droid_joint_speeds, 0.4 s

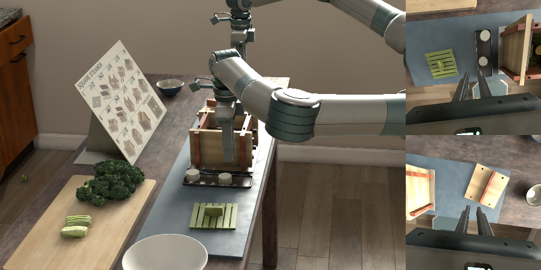R joints 114 43 -107 91 -73 89 46, 644 -286 164, 0 0 -100, 0 -100 0, 20. L joints 106 40 -98 102 102 -90 -116, 604 209 129, 0 -1 -100, 6 -100 1, 23. Torso joints 624. Base. Camera 303 1793 976, 20 -88 -44, -98 -20 -5

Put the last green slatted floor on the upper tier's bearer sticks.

[0.00, 0.00, 0.00, 0.00, 0.00, 0.00, 0.00, 0.84, -0.09, 0.33, -0.07, -0.13, -0.13, 0.02, -0.41, 0.82, 0.001, 0.000, 0.000, 0.000]
